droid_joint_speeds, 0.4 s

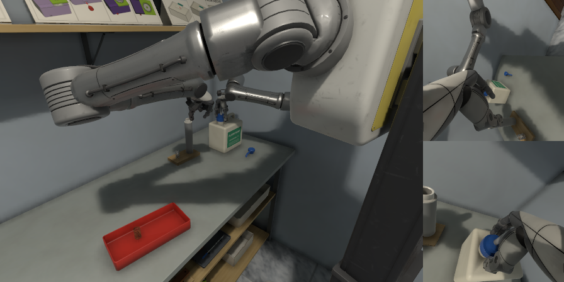R joints 39 20 -36 77 11 -73 52, 758 -172 197, -2 2 -100, 98 -18 -2, 57, tips 13 15 134, 26 88 136, 7 88 136, -11 43 69. L joints 48 58 -67 129 46 -44 -16, 562 91 313, 48 -3 -87, 6 100 0, 25, tips 14 -22 134, 16 -80 136, 7 -47 80, -11 -44 71. Torso joints 915. Base. Camera -183 546 629, 74 -51 -44, -57 -82 0

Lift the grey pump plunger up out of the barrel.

[0.38, -0.60, 0.31, -0.98, -0.69, -0.85, 1.64, 0.47, 0.000, 0.000, 0.000, 0.000, -0.004, 0.000, 0.000, 0.000, 0.000, 0.000, 0.000, 0.005, 0.00, 0.00, 0.00, 0.00, 0.00, 0.00, 0.00, 0.76, 0.000, 0.000, 0.000, 0.000, 0.000, 0.000, 0.000, 0.000, 0.000, 0.000, 0.000, 0.000, 0.000, 0.000, 0.000, 0.000]
